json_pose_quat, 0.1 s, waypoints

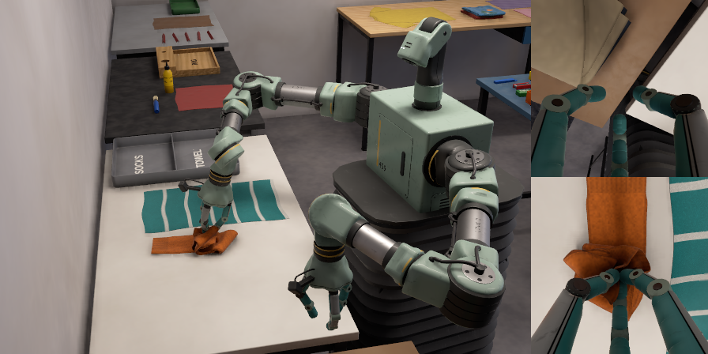R 519 -244 50, 25 -8 -97, -68 -72 -12, 1, tips 0 -9 149, 7 5 149, -8 5 149. L 400 287 132, 0 0 -100, 78 -62 0, 38, tips 0 27 147, 23 -14 146, -24 -13 146. Base. Camera 823 1191 977, -28 -84 -47, -95 32 -2
{"right": {"position": [0.519, -0.244, 0.050], "rotation": [0.010, -0.919, 0.372, -0.130], "gripper": 0.001, "thumb": [0.000, -0.009, 0.149], "index": [0.007, 0.005, 0.149], "middle": [-0.008, 0.005, 0.149]}, "left": {"position": [0.400, 0.287, 0.132], "rotation": [0.000, 0.900, 0.436, 0.000], "gripper": 0.038, "thumb": [0.000, 0.027, 0.147], "index": [0.023, -0.014, 0.146], "middle": [-0.024, -0.013, 0.146]}, "base": [0.000, 0.000, 0.000]}

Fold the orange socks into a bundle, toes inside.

{"right": {"position": [0.501, -0.250, 0.046], "rotation": [0.011, -0.918, 0.371, -0.137], "gripper": 0.035, "thumb": [0.000, 0.020, 0.131], "index": [-0.025, -0.015, 0.121], "middle": [0.024, -0.014, 0.122]}, "left": {"position": [0.400, 0.288, 0.132], "rotation": [0.001, 0.900, 0.436, 0.000], "thumb": [0.000, 0.028, 0.146], "index": [0.025, -0.014, 0.147], "middle": [-0.023, -0.013, 0.146]}}
